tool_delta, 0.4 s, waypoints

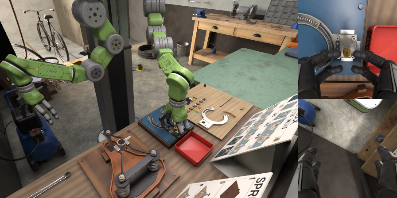R -502 520 584, 0 100 0, 96 0 -28, 126, tips 18 -74 147, 18 74 147, -18 74 147, -18 -74 147. L 109 524 499, 0 100 0, 67 0 -74, 22, tips 18 18 131, 18 -20 131, -18 -17 131, -18 17 131. Base. Camera 1365, 1 58 82, 100 -1 0

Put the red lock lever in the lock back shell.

R500500500500499500500 L521499484500497489497t500500500i500502500m500499500r500501500 B500500500
